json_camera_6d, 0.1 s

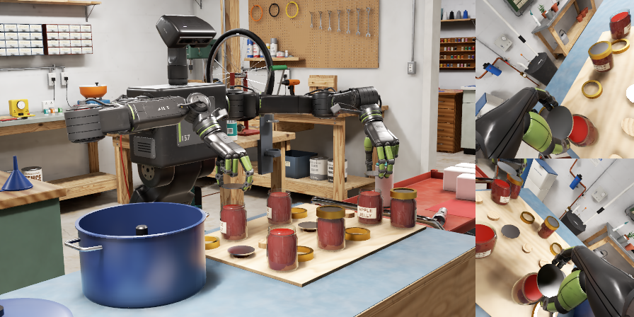R -12 65 1606, 2 99 17, 83 8 -56, 64, tips 15 8 125, 23 87 126, 6 86 126, -10 40 64, -21 40 58. L 388 35 1723, 2 98 17, -28 -16 95, 64, tips 15 -6 125, 24 -85 126, 6 -84 126, -10 -40 64, -21 -39 58. Base. Camera 1383, -3 -98 -17
{"right": {"position": [-0.012, 0.065, 1.606], "rotation": [0.561, -0.155, 0.813, 0.828, 0.076, -0.556], "gripper": 0.064, "thumb": [0.015, 0.008, 0.125], "index": [0.023, 0.087, 0.126], "middle": [0.006, 0.086, 0.126], "ring": [-0.010, 0.040, 0.064], "little": [-0.021, 0.040, 0.058]}, "left": {"position": [0.388, 0.035, 1.723], "rotation": [-0.958, 0.069, -0.277, -0.284, -0.158, 0.946], "gripper": 0.064, "thumb": [0.015, -0.006, 0.125], "index": [0.024, -0.085, 0.126], "middle": [0.006, -0.084, 0.126], "ring": [-0.010, -0.040, 0.064], "little": [-0.021, -0.039, 0.058]}, "base": [0.000, 0.000, 0.000]}

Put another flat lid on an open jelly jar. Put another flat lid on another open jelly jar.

{"right": {"position": [-0.011, 0.067, 1.607], "rotation": [0.560, -0.154, 0.814, 0.828, 0.076, -0.556], "gripper": 0.062, "thumb": [0.015, 0.009, 0.125], "index": [0.023, 0.087, 0.126], "middle": [0.006, 0.085, 0.126], "ring": [-0.010, 0.040, 0.064], "little": [-0.021, 0.040, 0.058]}, "left": {"position": [0.387, 0.036, 1.724], "rotation": [-0.958, 0.070, -0.278, -0.285, -0.158, 0.945], "gripper": 0.063, "thumb": [0.015, -0.006, 0.125], "index": [0.024, -0.085, 0.126], "middle": [0.006, -0.084, 0.126], "ring": [-0.010, -0.040, 0.064], "little": [-0.021, -0.040, 0.057]}, "base": [0.000, 0.000, 0.000]}
